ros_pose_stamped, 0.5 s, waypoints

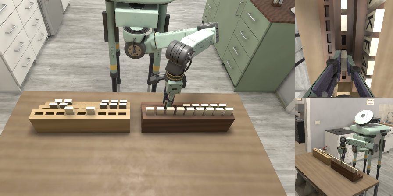R 593 135 118, 0 0 -100, 100 0 0, 11. Base. Camera 1135 -19 742, -67 8 -74, 4 100 7
pose: {position: {x: 0.5934, y: 0.1352, z: 0.1183}, orientation: {x: -0.706, y: -0.708, z: -0.002, w: 0.001}}
gripper: {position: 0.0112}
base: {forward: 0.0000, left: 0.0000, turn_left: 0.000}

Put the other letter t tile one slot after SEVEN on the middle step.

pose: {position: {x: 0.5924, y: 0.1350, z: 0.1086}, orientation: {x: -0.706, y: -0.708, z: -0.002, w: 0.001}}
gripper: {position: 0.0004}
base: {forward: -0.0001, left: -0.0001, turn_left: 0.000}
